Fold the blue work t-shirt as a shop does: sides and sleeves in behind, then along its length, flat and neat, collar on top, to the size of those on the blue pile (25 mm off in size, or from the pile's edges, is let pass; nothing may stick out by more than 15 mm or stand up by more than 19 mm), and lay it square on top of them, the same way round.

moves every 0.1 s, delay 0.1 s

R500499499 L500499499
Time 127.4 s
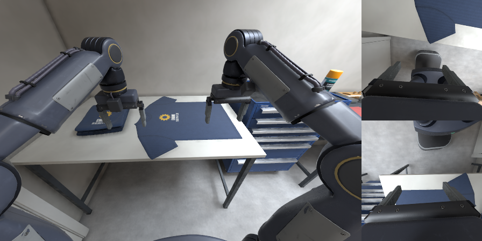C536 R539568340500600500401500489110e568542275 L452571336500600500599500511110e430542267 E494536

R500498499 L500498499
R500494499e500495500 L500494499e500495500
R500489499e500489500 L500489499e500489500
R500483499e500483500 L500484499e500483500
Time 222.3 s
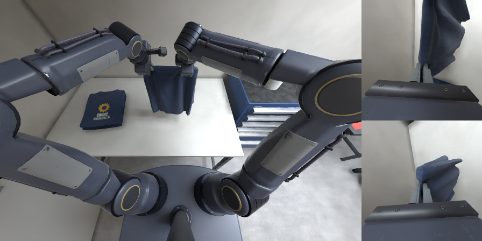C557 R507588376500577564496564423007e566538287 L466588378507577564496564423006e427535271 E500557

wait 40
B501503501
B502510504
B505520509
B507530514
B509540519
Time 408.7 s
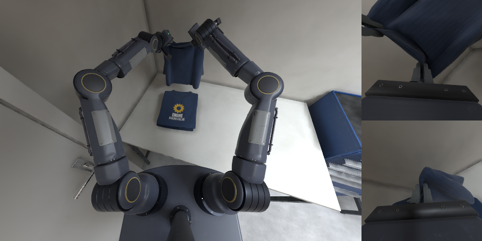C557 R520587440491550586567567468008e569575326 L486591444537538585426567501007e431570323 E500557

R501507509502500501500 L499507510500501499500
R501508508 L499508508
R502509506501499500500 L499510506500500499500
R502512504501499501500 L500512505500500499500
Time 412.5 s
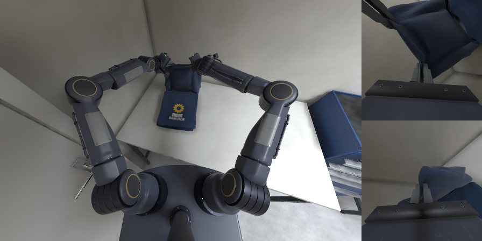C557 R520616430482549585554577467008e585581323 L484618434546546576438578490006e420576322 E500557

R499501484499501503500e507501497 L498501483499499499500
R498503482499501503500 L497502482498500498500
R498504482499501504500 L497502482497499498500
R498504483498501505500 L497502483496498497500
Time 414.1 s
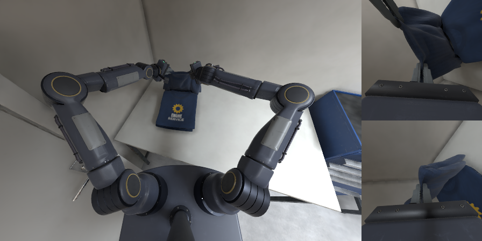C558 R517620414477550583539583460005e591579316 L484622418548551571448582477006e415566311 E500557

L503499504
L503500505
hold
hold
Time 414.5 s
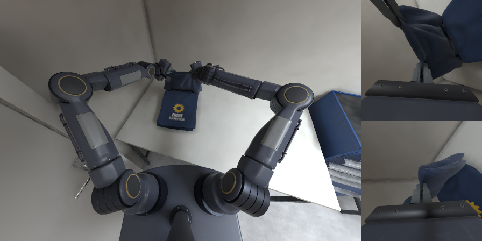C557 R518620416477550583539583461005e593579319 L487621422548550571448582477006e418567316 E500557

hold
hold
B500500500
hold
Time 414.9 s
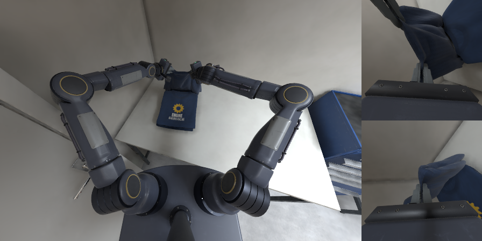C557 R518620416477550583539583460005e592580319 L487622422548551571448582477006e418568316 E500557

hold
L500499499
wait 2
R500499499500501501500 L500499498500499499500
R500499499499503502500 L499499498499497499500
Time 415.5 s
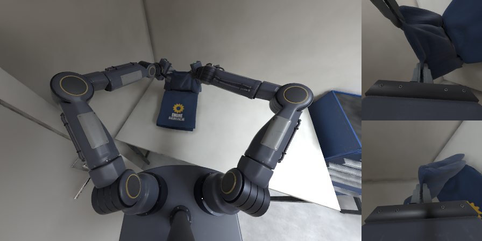C557 R518620416477550583539583460005e592580319 L487622422548551571448582477006e418568316 E500557

R500499499499505503500 L499499499499494498500
R500499499499506503500 L499497499498492497500
R500500499499507504500 L498498498498491497500
R499501499499509505500 L497498498498490497500
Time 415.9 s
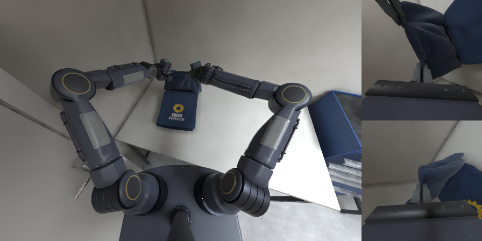C557 R518620416480551584534584457005e591580319 L487622422545551574452583472006e423563315 E500557

R499501499499510505500 L496498497497489496500
R500501499499510505500 L496498497497488495500
R500501498499510505500 L496499496497488496500
R499501498499510505500 L497499496498488496500
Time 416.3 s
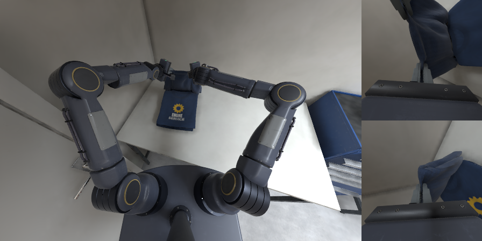C557 R518621416488551585522585452005e589580321 L485622421536551578462584462006e434555312 E500557

R499501497499510505500 L496499495498488495500
R498502495500510504500e491505507 L495501495498489495500
R498502493500510503500e491505507 L495502494499490495500
R498501493500509503500 L496503494499491496500
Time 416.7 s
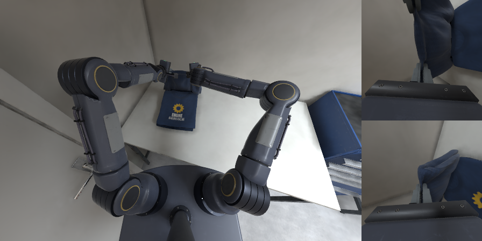C557 R518622416497552586509585449005e585581324 L483622420526552581475585454006e448550308 E500557

R498500494500507502500 L497502495499492497500
R499501495500505501500 L498501495499494498500
R498501496500503501500 L499501496500496499500
hold
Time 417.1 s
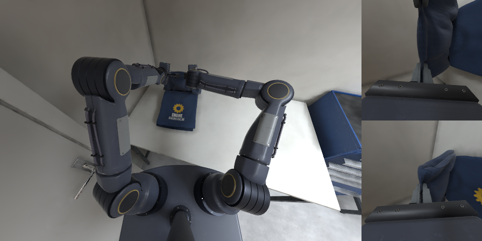C557 R517623414504552585501586448005e582582325 L482623418520552583484585450006e457548305 E500557

hold
L499499499
hold
hold
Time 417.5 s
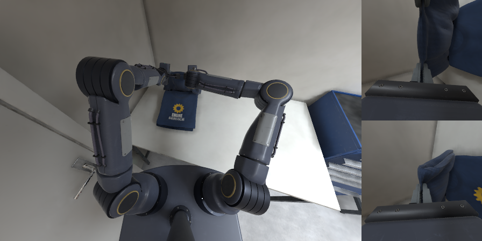C557 R517623413505552585500586448005e582582325 L482623418518552584486586450006e459548305 E500557

hold
L499498499500500499500
hold
hold
L500499499
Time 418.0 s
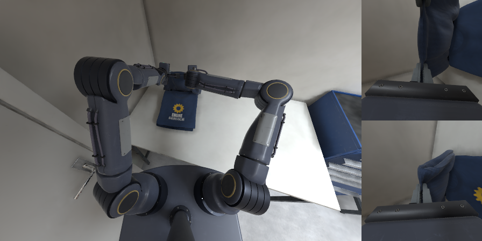C557 R517623413505552585500585448005e582582325 L482623418519552584486586450006e458548305 E500557

hold
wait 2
R499499499
hold
hold
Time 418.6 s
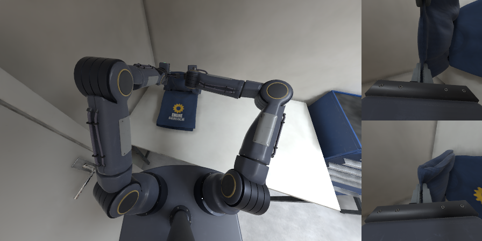C557 R517623413505552585500586448005e582582325 L482623418519552584486586450006e458548305 E500557

hold
R500496501501500501500 L500497501
R501493504501501502500 L500494504501500498500
R501491507502501503500 L500491506501499497500
R500489508502501504500 L501490507501499496500
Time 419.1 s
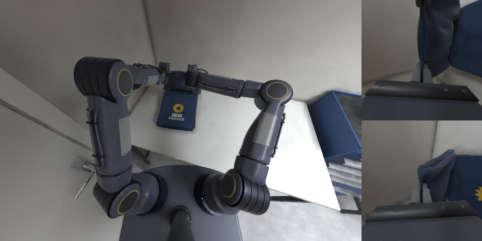C557 R517622414505551586499586449005e581582325 L482622419519551584487586450006e457548306 E500557

R501488509502501505500 L501489508501499495500
R501487510503501505500 L501487509502499495500
R501487509503500506500 L500487509502498494500
R501486508503500506500 L501487508502498494500
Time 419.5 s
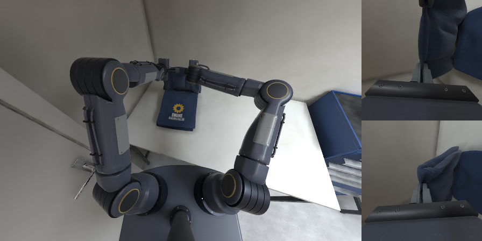C557 R517618419502549587493587451005e582582325 L482618423521549585493587452006e455549307 E500557

R501486508503500506500e502505501 L501487508501499494500
R500487507503500507500e502506502 L501487507501500494500
R500489506503500507500e503505501 L500488506501500493500
R500489505502500506500e503503500 L500488505501500493500
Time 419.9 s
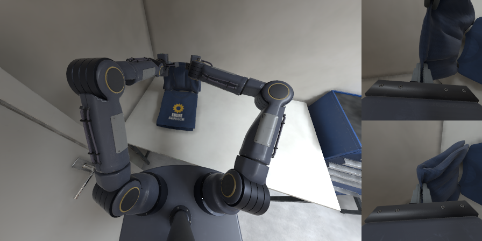C557 R517613422498546589485588454005e583583325 L483613427523545586502588453006e451550308 E500557

R500491504502500506500 L500490504501500494500
R500492503502500505500 L500491503501500495500
R501494501502500504500 L500493502501500496500
R500494500501499503500 L500494501
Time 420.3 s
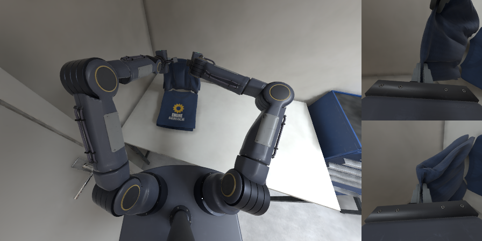C557 R518609425495543590478587457005e584583325 L483609429527542586509588454006e446552310 E500557

hold
R500497499500500501500 L500498499500500499500
R500499499
hold
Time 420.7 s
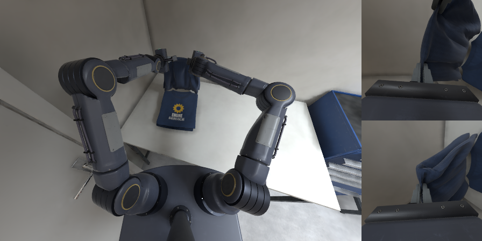C557 R518608425493542590476587457005e585584325 L483608430528541587511588454006e444552310 E500557

hold
hold
L501499498
L501500498
hold
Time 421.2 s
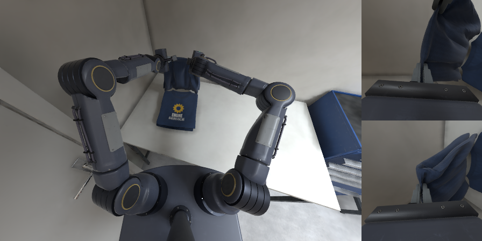C557 R518608425493543590476587457005e585584325 L483608430528541587512588454006e444552310 E500557

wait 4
R500497500501500501500 L500497500501500500500
R500496502502501502500 L500496502502499499500
R500495505503501502500 L501495505503499498500
R500494506504501502500 L501494506503499497500
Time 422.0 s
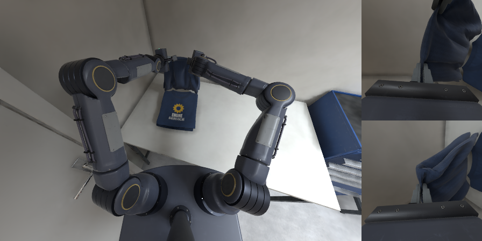C557 R518608426493541591474587458005e585584325 L483608430528540587512589455006e445552310 E500557

R500493507504501503500 L500493507503499497500
R500492507504501503500 L499492507503499497500
R500492507504501503500 L500492507503499497500
R500493507504501503500 L500493506504499497500
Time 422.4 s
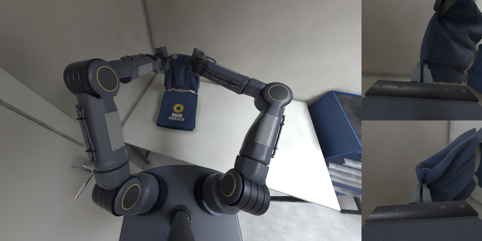C557 R518605429493537593471588463005e584585326 L483605434528535589516590459006e445554312 E500557

R501494506503501503500 L501494505503500497500
R501495504503501502500 L500496504502500498500
hold
L500498499
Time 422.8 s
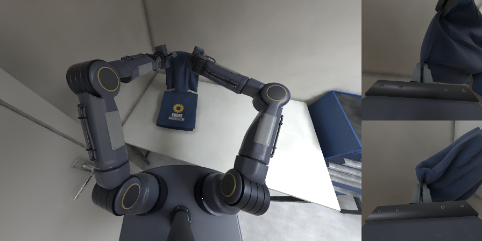C557 R518603432493532594467589467005e583586326 L483603436529531591520591463006e445555313 E500557

hold
hold
hold
hold
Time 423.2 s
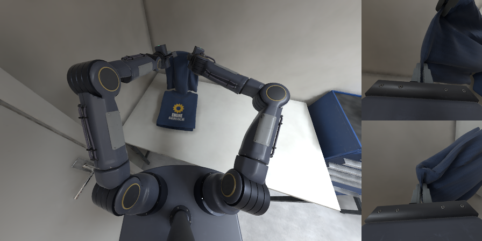C557 R518603432493532595467589468005e583586327 L484603437529531591520591463006e445555313 E500557

L499499499
hold
hold
hold
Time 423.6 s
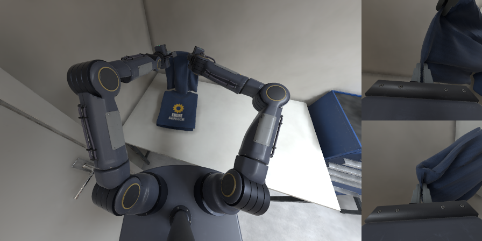C557 R518603432493532594467589468005e583586327 L483603437529531591520591463006e445555313 E500557

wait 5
R500498500500499498500 L500497500501500501500
R500496502501499496500 L500496502502501503500
R501494504501498494500 L501495504502502505500
R501494506501498493500 L500495506502502506500
R501494507501498492500e494501503 L501494507502503507500
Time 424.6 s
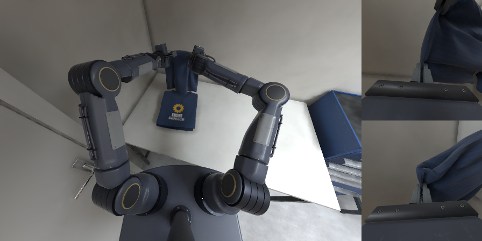C557 R518602433493532595473590467005e582585327 L483602438529530591516592464006e445556314 E500557

R501493507501497491500 L502493507503503508500
R501493507501497490500 L501493508503503508500
R502493507502497490500 L502493507503503508500
R501493507502497490500 L500493507502503507500
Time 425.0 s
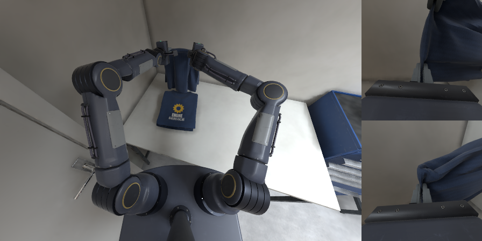C557 R519600437493532595486593467005e580584327 L484600441529530591504594467006e444559316 E500557

R501494506501498491500 L501494506502502507500
R501494505501498494500 L500495504502502505500
R501495503501498495500 L501495503502502504500
hold
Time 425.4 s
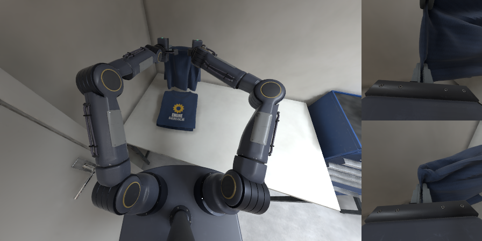C557 R519598440494531595498595469005e577583327 L485598445530531590494595470006e443561319 E500557

L500498499501500501500
R500499499
hold
R500499499 L500499499
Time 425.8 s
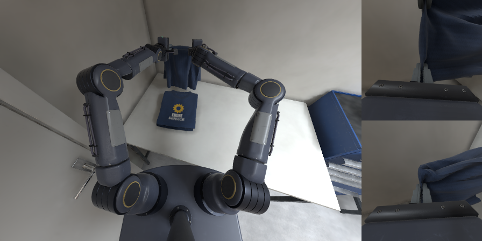C557 R520597441493531595501595469005e577582327 L484597445530531591491595471006e442562319 E500557

hold
hold
hold
hold
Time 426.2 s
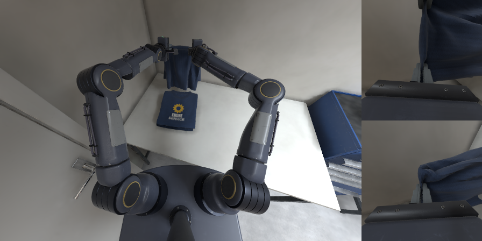C557 R520598441493531595501595469005e577582327 L484597445530531591491595471006e442562319 E500557

hold
hold
hold
hold
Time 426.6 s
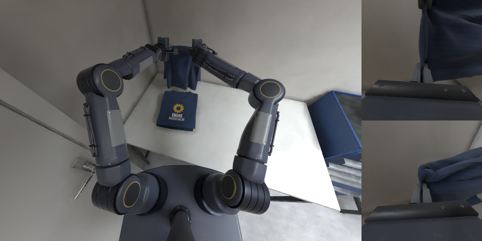C557 R520598441493531595501595469005e577582327 L484597445530531591491595471006e442562319 E500557

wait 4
R500502502 L501502502499500499500
R501506506500501501500 L501506506499500498500
R501509508499501503500 L501509508499500497500
R501509507499501504500 L502509507499500497500
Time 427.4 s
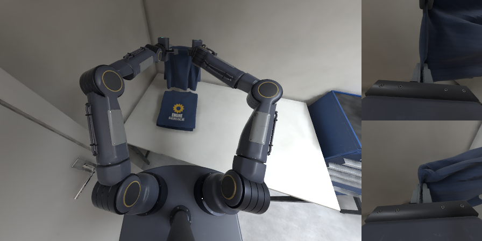C557 R520599443494531595499595468005e576583328 L485599447530531590493595469006e442564321 E500557

R501509506500502504500 L501509505499499497500
R500509504500502503500 L500510503499499497500
R500509501499501503500e498511504 L500509500499500497500
R499510496499501503500 L500510497498500497500
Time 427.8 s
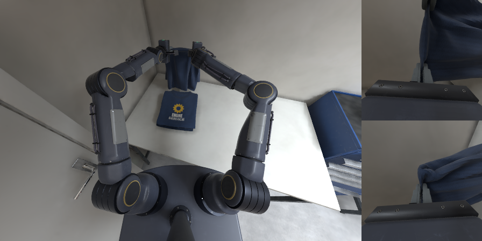C557 R520604445494532594494594467005e574586330 L485604450531532590498595468006e442568324 E500557

R499510490499501502500 L500510491498500498500
R498509485498501502500 L498509485498500499500
R498508480 L498508479498500499500
R497509476498500501500 L497509476498500499500
